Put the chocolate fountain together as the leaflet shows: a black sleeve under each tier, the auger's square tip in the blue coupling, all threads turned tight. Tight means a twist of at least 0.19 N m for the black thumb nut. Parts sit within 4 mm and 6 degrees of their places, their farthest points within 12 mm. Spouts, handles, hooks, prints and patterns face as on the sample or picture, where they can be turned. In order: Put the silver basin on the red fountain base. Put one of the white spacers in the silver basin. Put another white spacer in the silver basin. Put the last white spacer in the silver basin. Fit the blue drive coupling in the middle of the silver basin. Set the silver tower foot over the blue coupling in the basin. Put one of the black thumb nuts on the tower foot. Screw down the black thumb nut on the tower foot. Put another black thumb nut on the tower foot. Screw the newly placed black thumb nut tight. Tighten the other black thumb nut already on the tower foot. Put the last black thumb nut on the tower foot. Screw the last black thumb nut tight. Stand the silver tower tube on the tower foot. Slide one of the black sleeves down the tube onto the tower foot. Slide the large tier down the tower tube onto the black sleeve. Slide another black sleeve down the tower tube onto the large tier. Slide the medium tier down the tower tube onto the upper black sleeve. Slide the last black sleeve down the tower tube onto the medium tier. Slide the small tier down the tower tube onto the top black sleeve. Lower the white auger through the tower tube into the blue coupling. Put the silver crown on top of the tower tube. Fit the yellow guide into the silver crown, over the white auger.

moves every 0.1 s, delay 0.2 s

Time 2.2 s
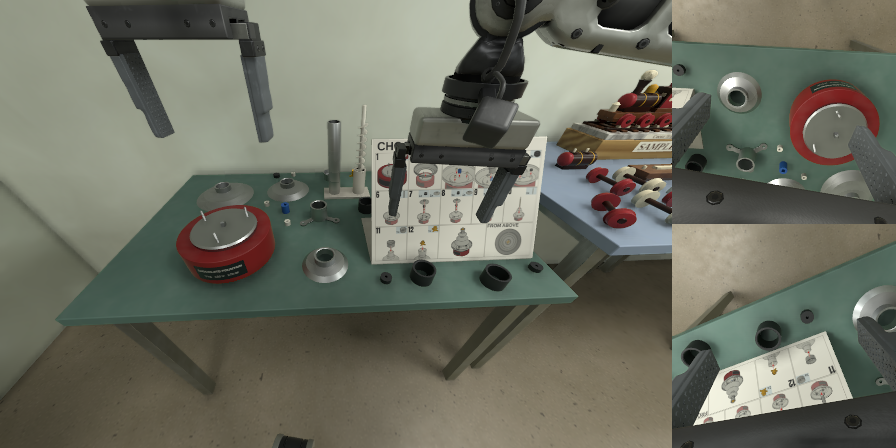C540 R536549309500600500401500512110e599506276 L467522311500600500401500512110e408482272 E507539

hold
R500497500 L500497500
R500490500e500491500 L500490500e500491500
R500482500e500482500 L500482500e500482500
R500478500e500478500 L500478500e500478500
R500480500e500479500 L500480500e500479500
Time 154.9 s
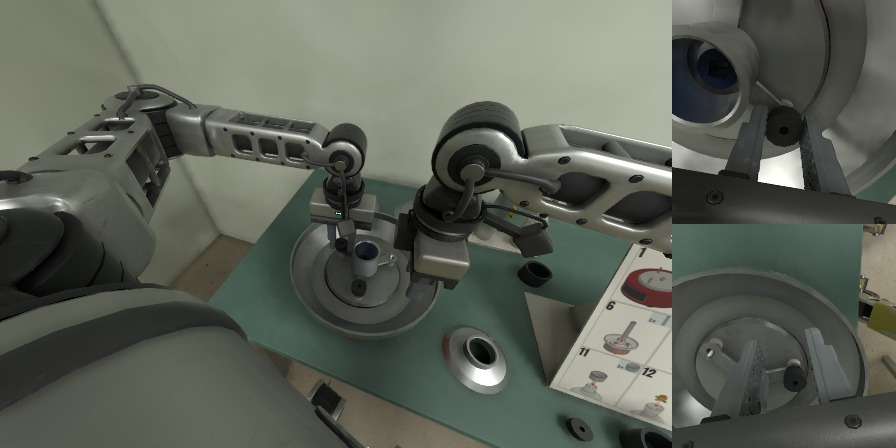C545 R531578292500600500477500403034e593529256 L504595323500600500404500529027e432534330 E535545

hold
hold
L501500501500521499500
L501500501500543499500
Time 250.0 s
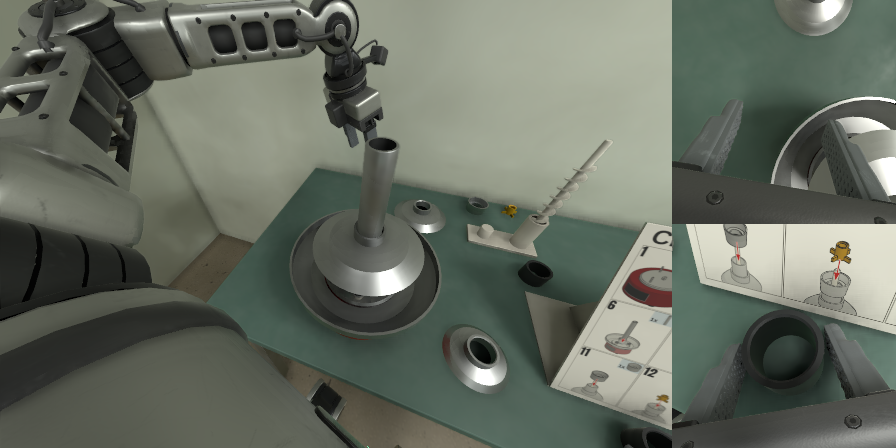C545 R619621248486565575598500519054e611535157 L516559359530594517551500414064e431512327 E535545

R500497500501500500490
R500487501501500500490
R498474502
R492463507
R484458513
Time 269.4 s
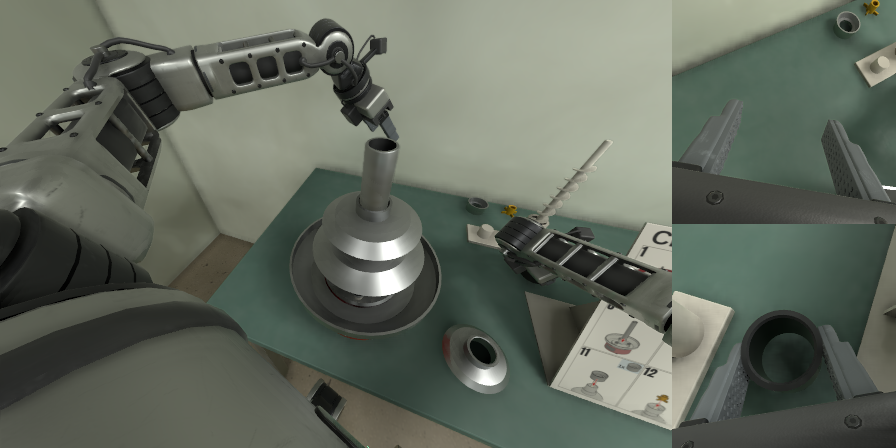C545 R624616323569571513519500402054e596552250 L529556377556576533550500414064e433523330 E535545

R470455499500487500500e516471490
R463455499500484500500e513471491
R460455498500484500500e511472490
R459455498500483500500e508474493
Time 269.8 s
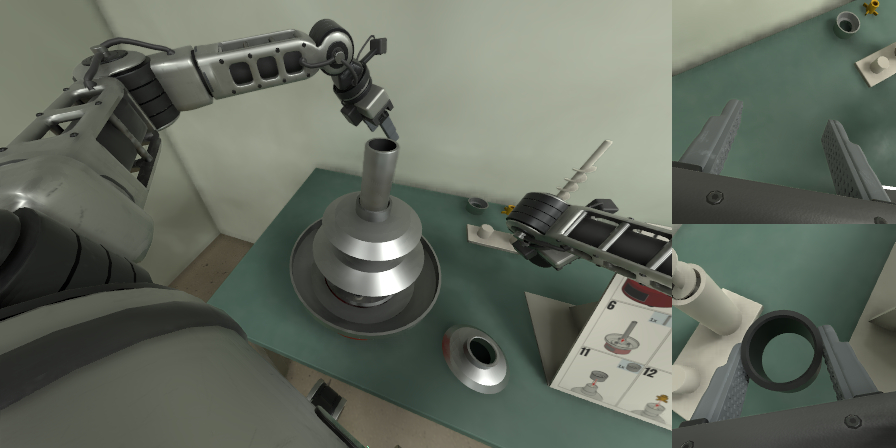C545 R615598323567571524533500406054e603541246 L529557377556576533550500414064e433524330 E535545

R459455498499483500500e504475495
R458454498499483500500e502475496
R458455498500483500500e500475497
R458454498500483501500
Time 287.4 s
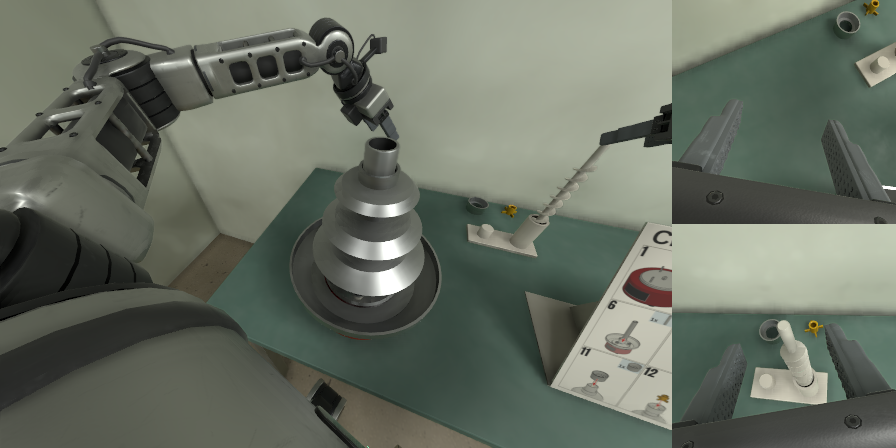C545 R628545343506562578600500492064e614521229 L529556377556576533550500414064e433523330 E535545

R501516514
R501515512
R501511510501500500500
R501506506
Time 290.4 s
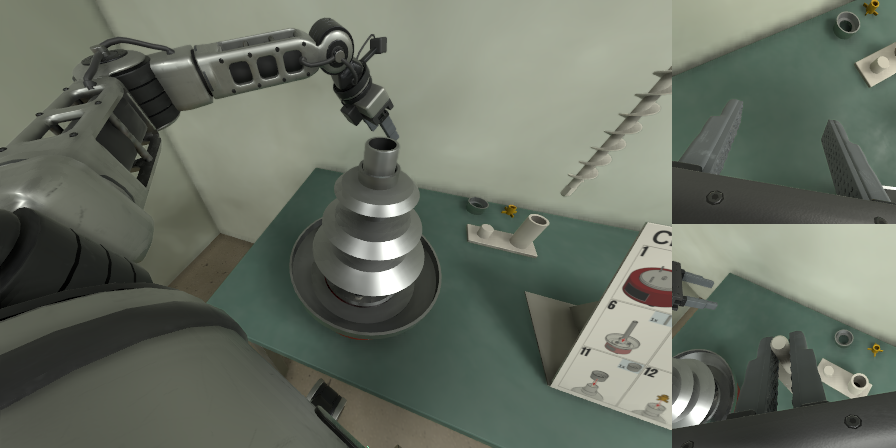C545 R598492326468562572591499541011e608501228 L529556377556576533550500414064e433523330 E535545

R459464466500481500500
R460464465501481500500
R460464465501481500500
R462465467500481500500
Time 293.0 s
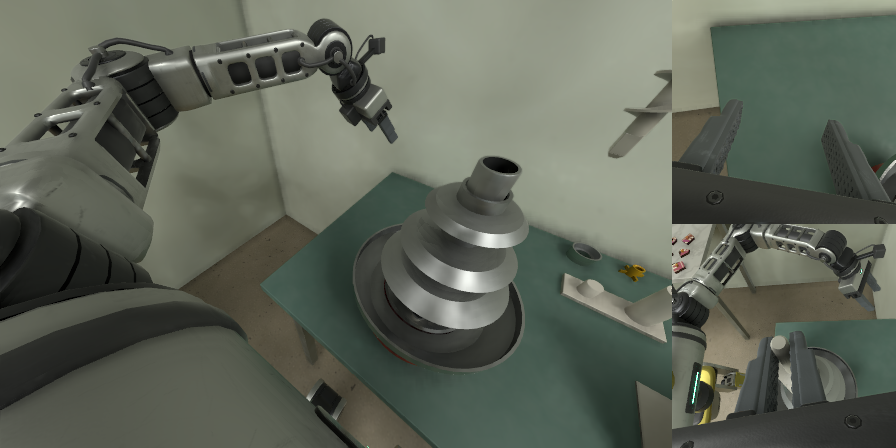C545 R557457291431562537546499589011e593482230 L528556377556576533550500414064e432523330 E535545

L501500499 B500500534
B500500519
L502500500
R502499499 L502500500
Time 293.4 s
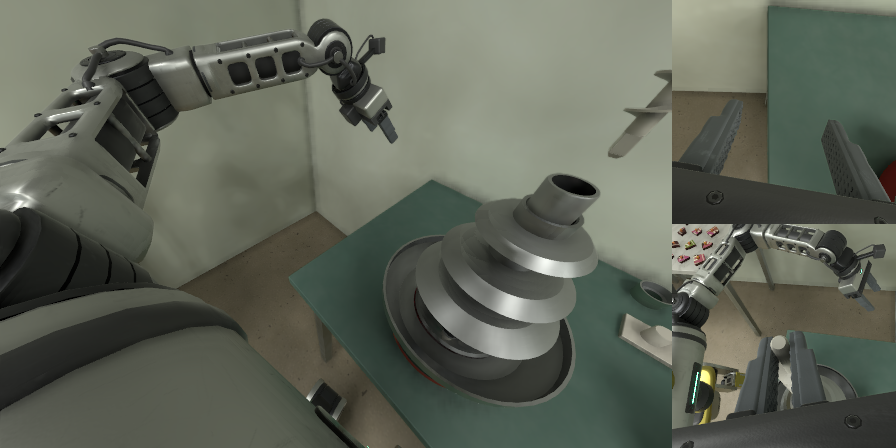C545 R557457291431562537547499589011e593482230 L529556377556576533550500414064e432523330 E535545

hold
R500500500500501500500
hold
hold
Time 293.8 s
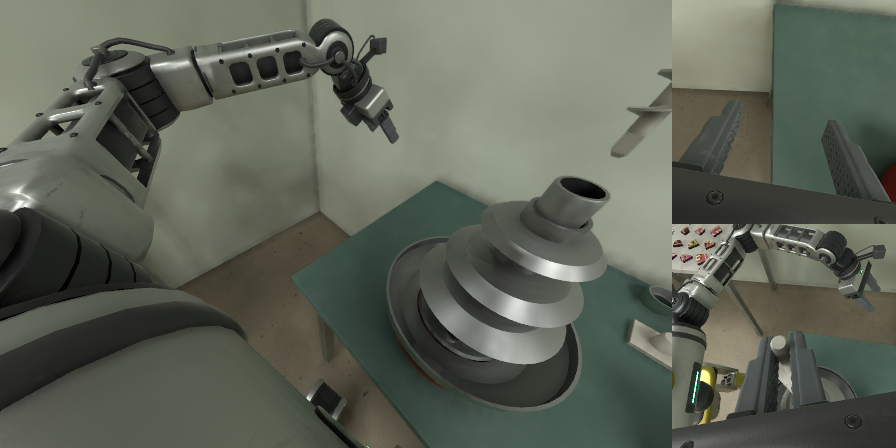C545 R558456291431562537547499588011e593482230 L529556377556576533550500414064e433523330 E535545

hold
E493501
E471503
E438506
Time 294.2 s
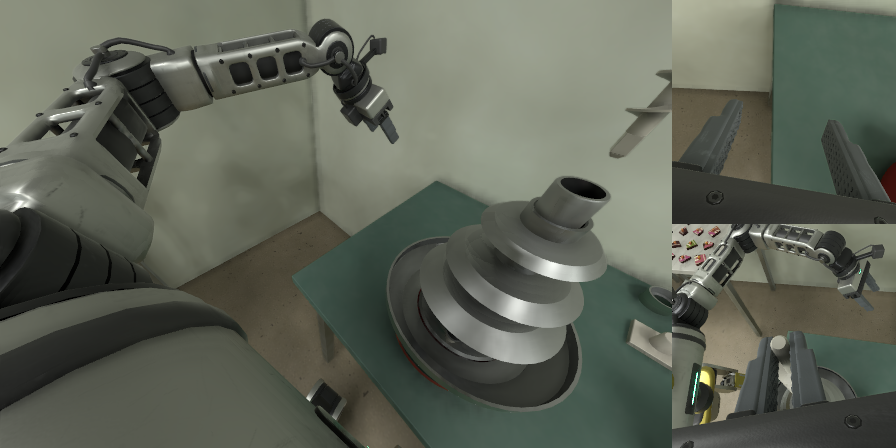C545 R558457291431562538547499588011e593482230 L529556377556576533550500414064e433523330 E535545

E408509
E392511
E395511
E419508
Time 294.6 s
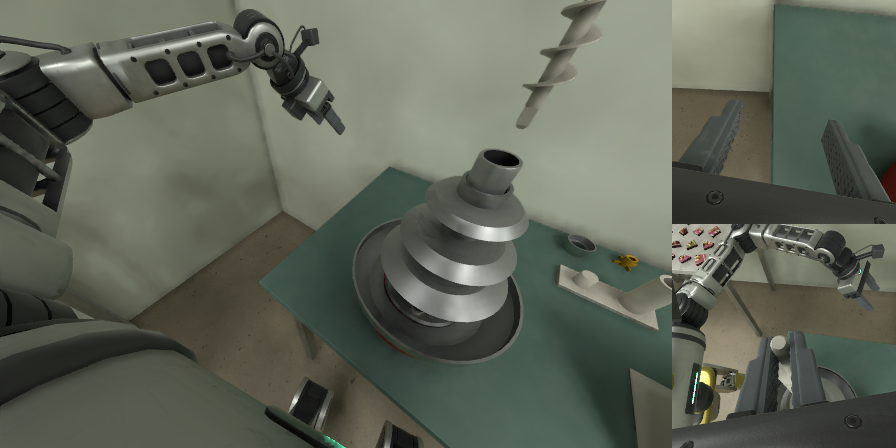C547 R539456304423562518523499597011e589482254 L489556379545576546571500430064e408523309 E520547

E452505
hold
hold
hold
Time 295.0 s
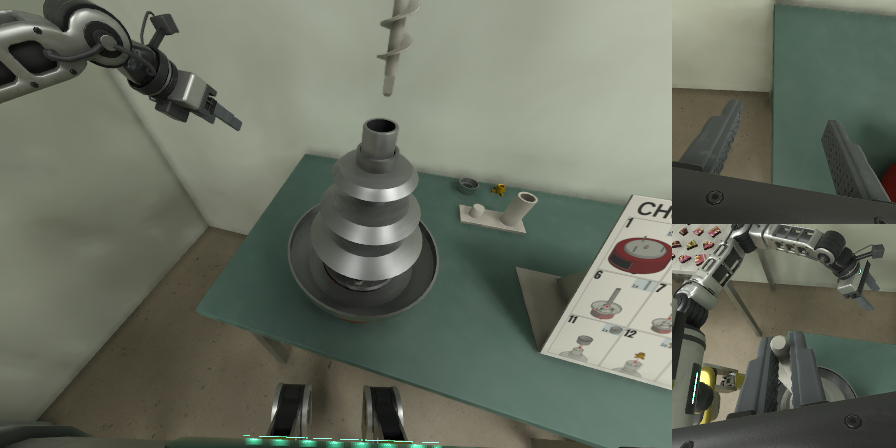C549 R511455312422562492490499599011e575481282 L440555367528576558590500457064e386522274 E501548

hold
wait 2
R500503500
R500507500499499500500
R500510501
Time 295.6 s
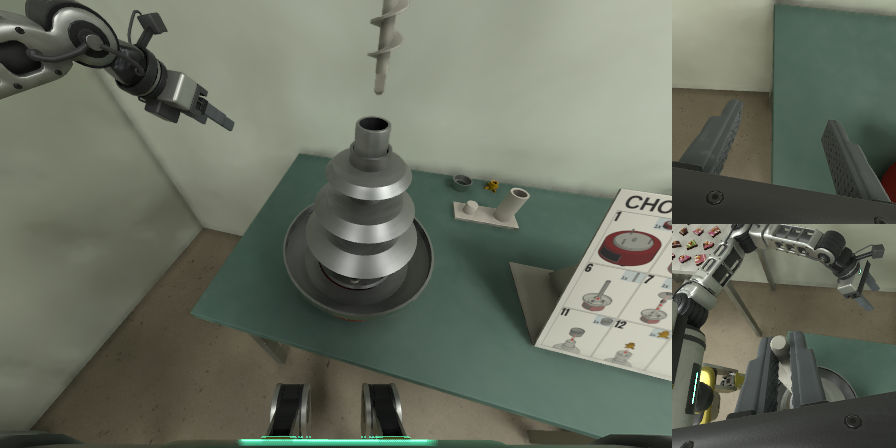C549 R510455312422562491488499599011e574481283 L437555366527576559591500458064e385522273 E500549

R500511501
hold
hold
hold
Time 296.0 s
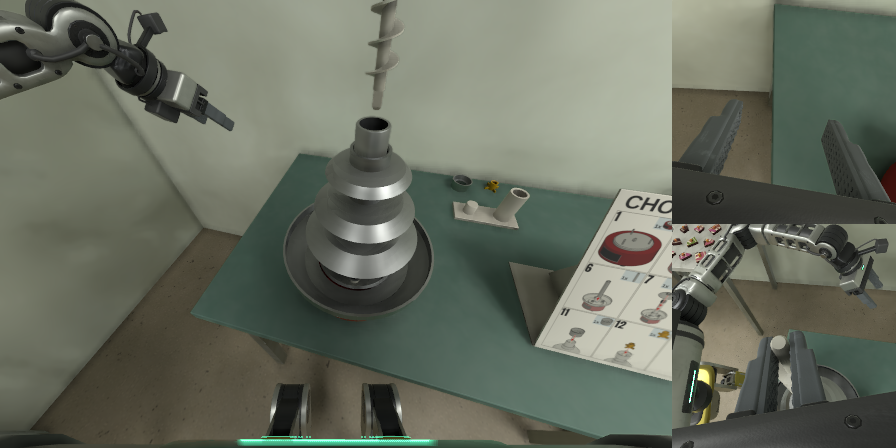C549 R510459313422562490487500599011e577484284 L438555366527576559591500458064e385522273 E500549

hold
R500508499501500501500
R500516498
R501519499
R500519500
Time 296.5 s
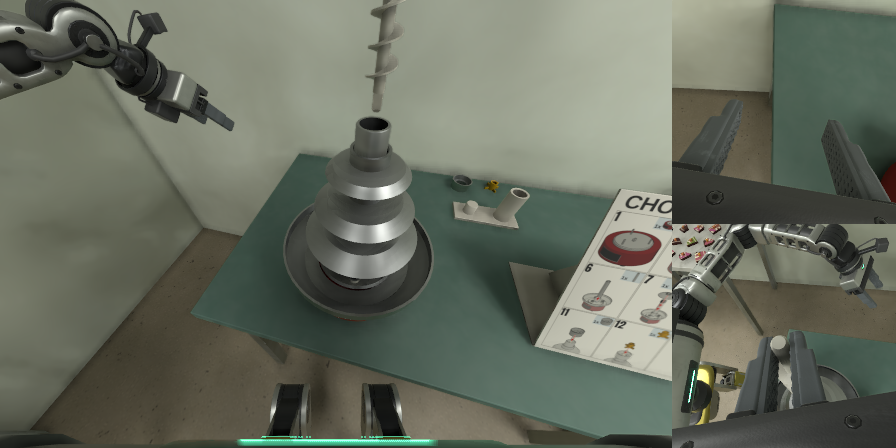C549 R510461313422561490487499599011e579486285 L438555366527576559591500458064e386522273 E500549

R500519500
R500520500
R501522501
R500525502
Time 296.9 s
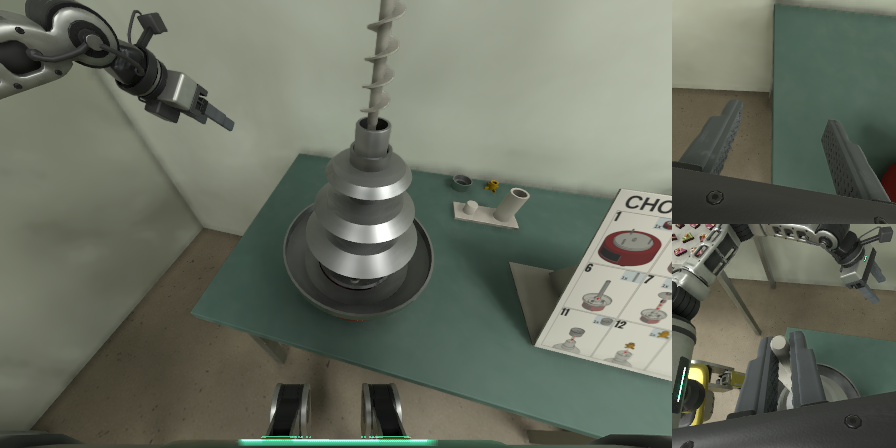C549 R510469312421561491487499599011e586492287 L438555366527576559591500458064e385522273 E500549

R500532502
R500539501
R501543501
R501544500
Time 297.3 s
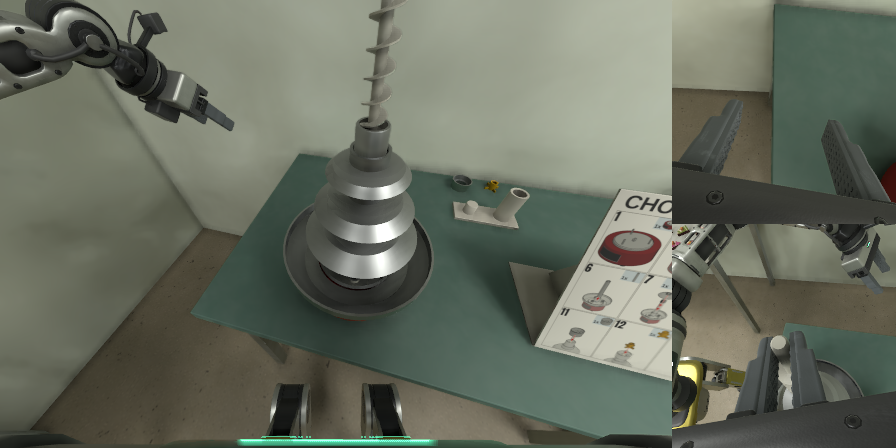C549 R510480313421561490487499599011e592500288 L438555366527576559591500458064e385522273 E500549

R500544500e519525495
R500544500e517522494
R501544500
R501543501
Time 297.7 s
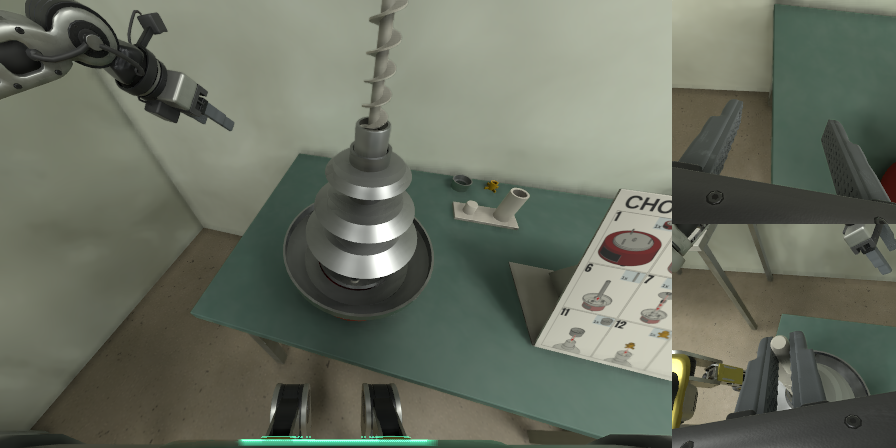C549 R510499313421561491488499599011e600512287 L438555366527576559591500458064e385522273 E500549

R500539501
R500533500
R500524500
R500516500
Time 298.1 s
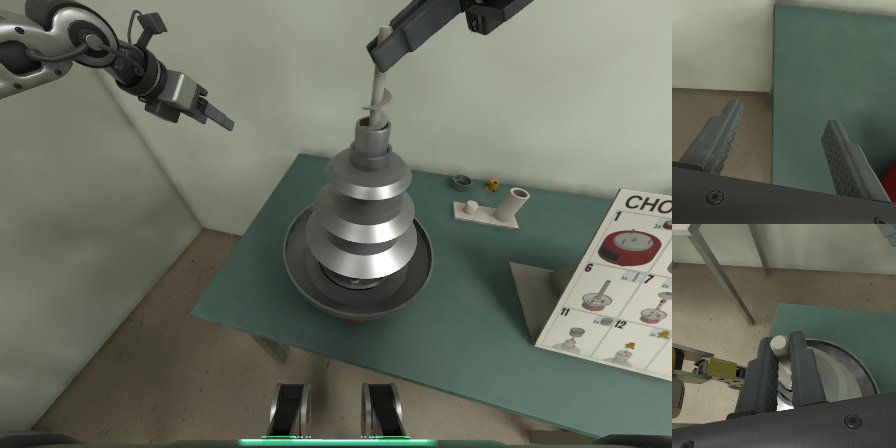C549 R510518313421561490487499599011e605522285 L437555366527576559591500458064e385522273 E500549

R500513500
R501512501
R501507501
hold
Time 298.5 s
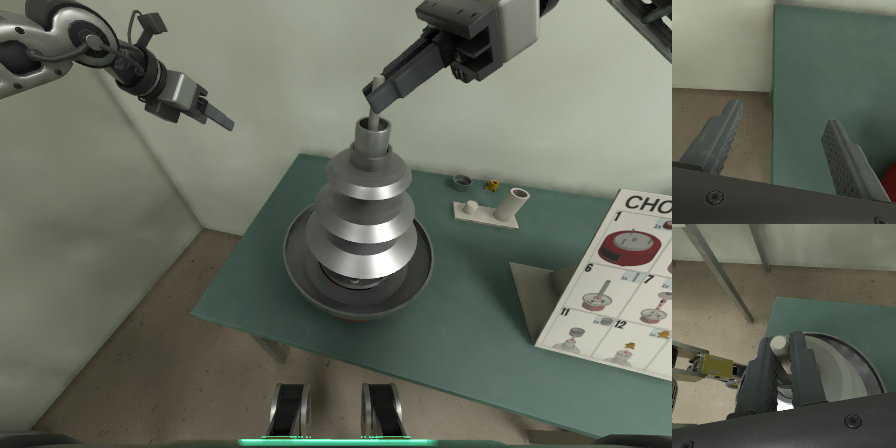C549 R510526313421561490487500599011e607526284 L438555366527576559591500458064e385522273 E500549

hold
R500503501501504499505
R500502501501508499500
R500502501501511499500
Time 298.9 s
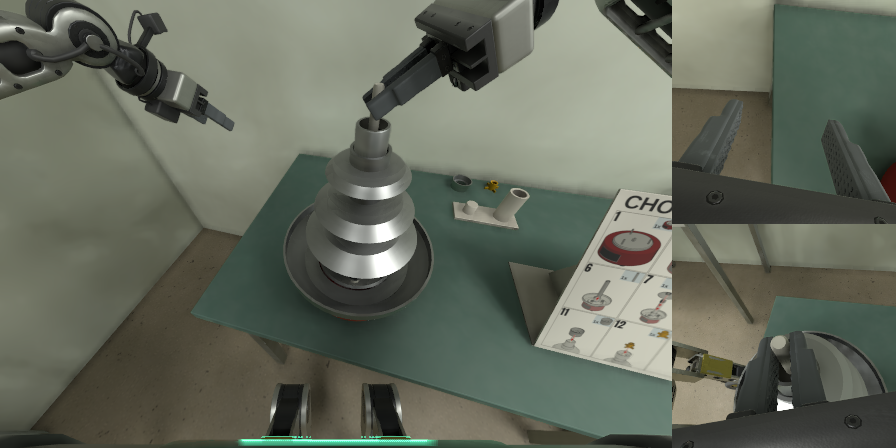C549 R510527313421560490487500599011e608527284 L438555366527576559591500458064e385522273 E500549

R500502502500513499500
R500502502500513499500
R500502501500512499500
R500502501501508499505
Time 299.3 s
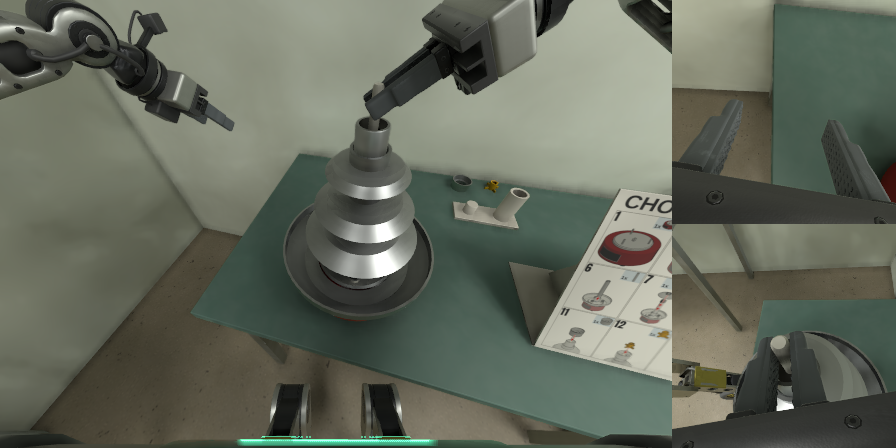C549 R510527313420560502502500600012e611525281 L438555366527576559591500458064e385522273 E500549

hold
R500502501500497500500
R500501501500493500500
R500501500501492499500
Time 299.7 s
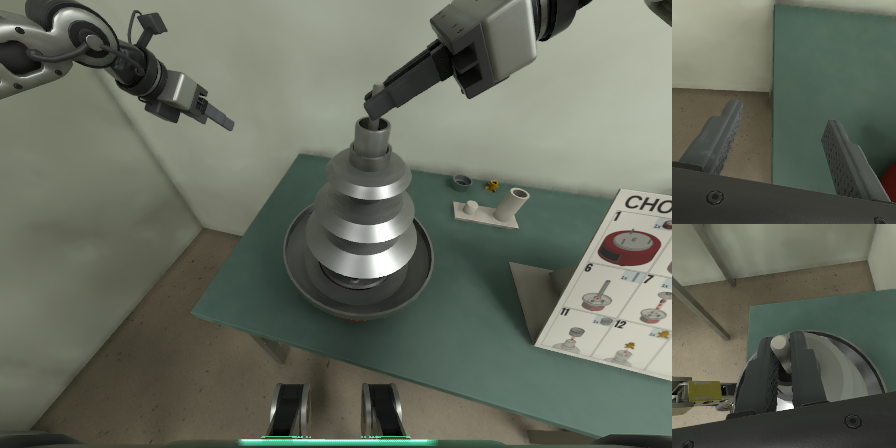C549 R510527313421561511513499599012e612524279 L438555366527576559591500458064e385522273 E500549

R500501500501493499500
R500501500501495500500e499499501
hold
hold
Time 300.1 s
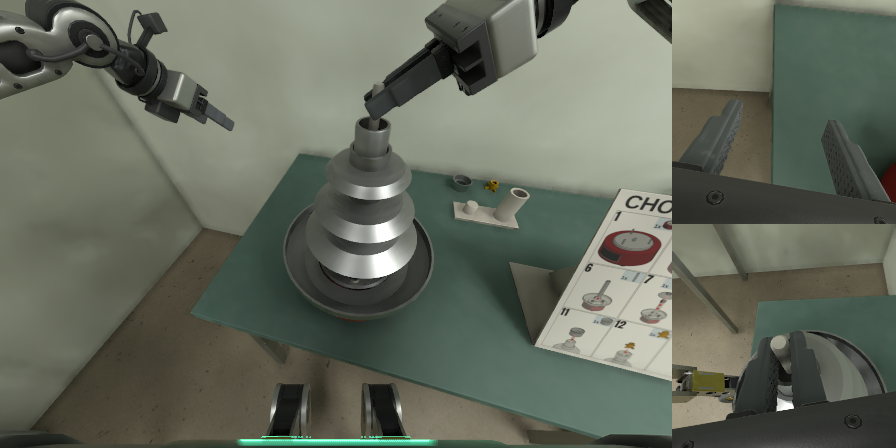C549 R510527313421561503503500600012e611525281 L438555366527576559591500458064e385522273 E500549

hold
R500502501500500500540
R500502501500500500540
R499501500500500500540
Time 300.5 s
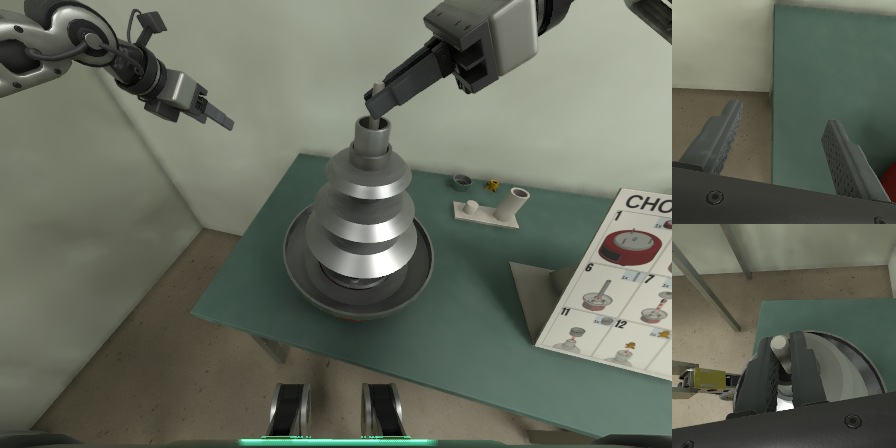C549 R510527313420560501501499600012e611525281 L437555366527576559591500458064e385522273 E500549

R499499499501500499524
hold
R500500500500500500500
R502499500
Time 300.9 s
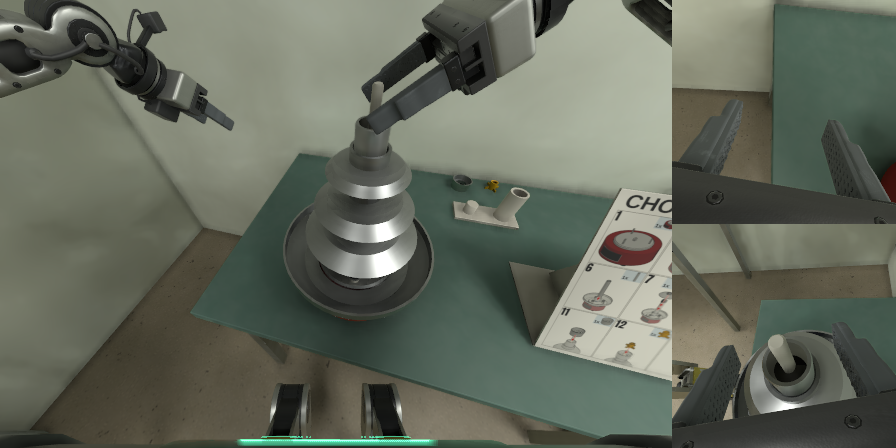C549 R510527313421561501501499600074e610525281 L438555366527576559591500458064e385522273 E500549

R509494500
R517488500500501500500
R524488502500503499500
R528492505500506499500
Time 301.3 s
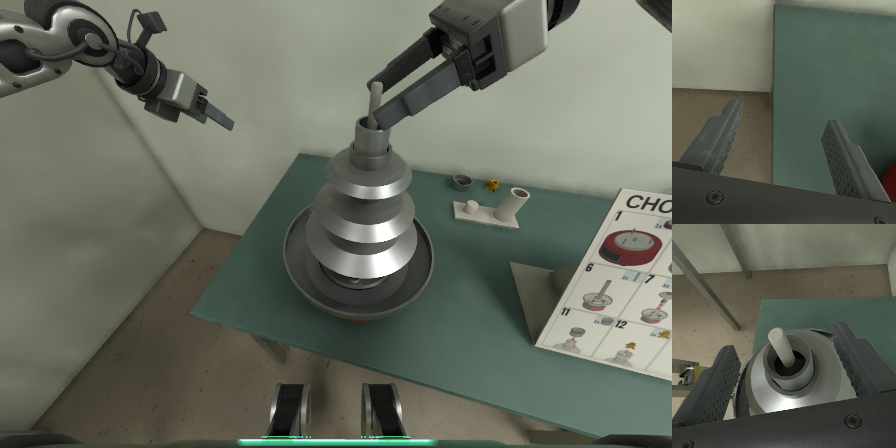C549 R512526313421561501501499600074e611524280 L438555366527576559591500458064e385522273 E500549

R531503509500512498500
R533514513499517497500
R539524518499523497500
R545529522499528496500
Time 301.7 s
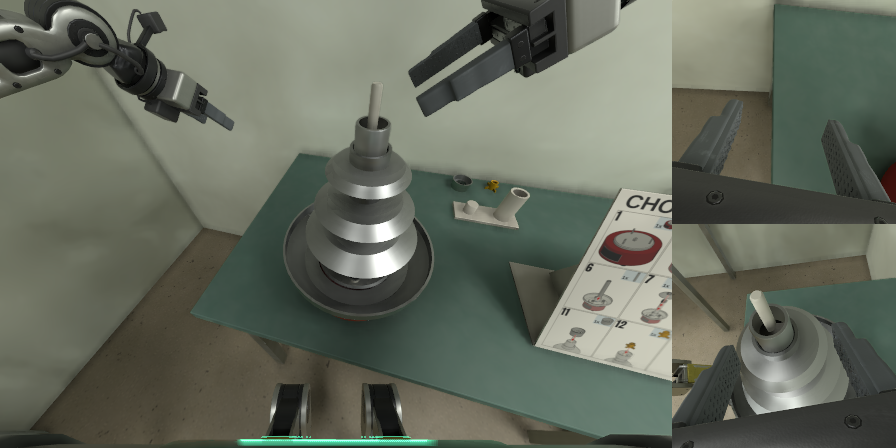C549 R525524316423563512514499599074e617524273 L438555366527576559591500458064e385522273 E500549

R550532523498531496500
R551532523497531496500
R551532523497531496500
R552532522497531496500
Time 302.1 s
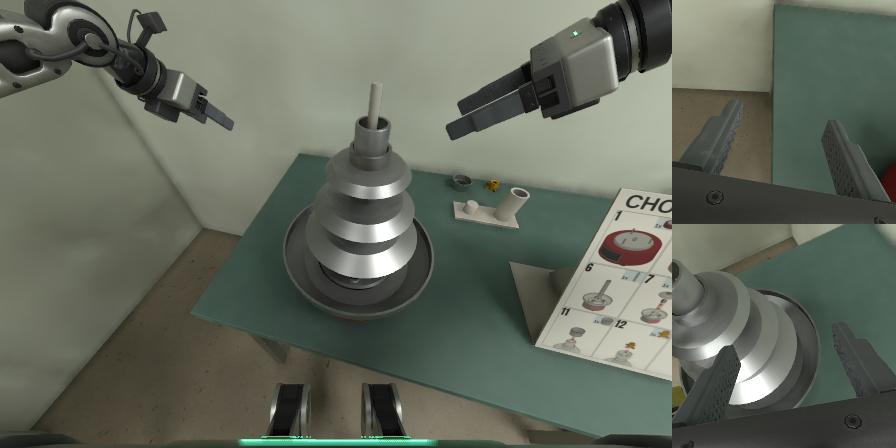C549 R544537325437567540553500585074e625527258 L438555366527576559591500458064e385522273 E500549

R552532521496531497500
R552532521496531498500
R553532520496531498500
R553532519496531498500
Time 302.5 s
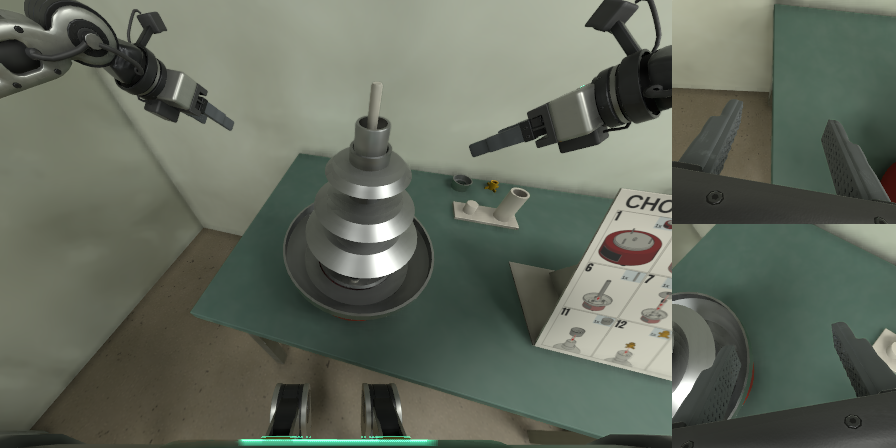C549 R567551335464572559585500552074e629529248 L437555366527576559591500458064e385522273 E500549

R553532519495531499500
R551531518495531499500e499502508
R546528515496528500500e498501510
R539523513497524500500e497502511
